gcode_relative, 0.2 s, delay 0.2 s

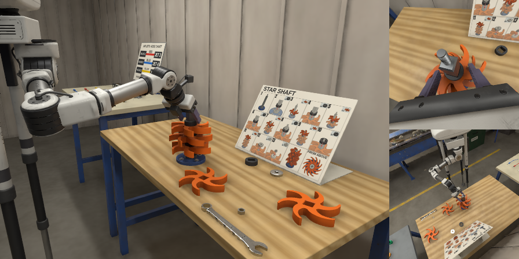R 745 -112 171, 50 45 -74, 68 -74 1, 66. Base. Camera 471 -1142 446, 26 92 -29, 96 -28 0

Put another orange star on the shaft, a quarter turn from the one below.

G91 G1 X-10.2 Y-9.5 Z31.9
